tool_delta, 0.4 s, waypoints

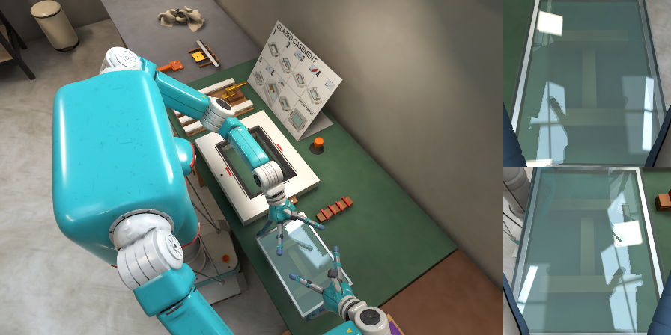R 195 872 169, -34 71 62, 87 49 -8, 126, tips 0 -105 99, 104 0 100, 0 105 99, -105 0 99. L 127 877 297, 36 70 -61, -36 -50 -79, 126, tips 0 105 99, 104 0 100, 0 -104 100, -105 0 99. Base. Camera 967, 0 85 53, 100 -1 0

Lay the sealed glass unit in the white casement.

R517486514503503499500t500500500i501500498m500501498r499500498 L502503489497503500500t500501500i502500498m500498497r500500500 B500500500
